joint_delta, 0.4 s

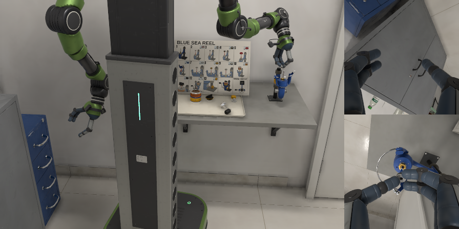R joints 33 14 80 -44 -110 -76, 402 -527 981, -8 -5 -100, 83 55 -10, 3, tips 0 -11 130, 12 9 131, -12 9 131. L joints -16 -46 81 5 -67 85, -82 340 784, -23 66 -71, -54 -70 -47, 72, tips 0 45 145, 12 -44 146, -12 -44 146. Torso joints 824. Base. Camera -1352 -449 1567, 86 23 -45, 26 -97 0

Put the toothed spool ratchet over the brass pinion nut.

R509514467501503518497t500503498i500497498m500496498 L501500500499500500501t500500500i500500500m500500500 B500500500
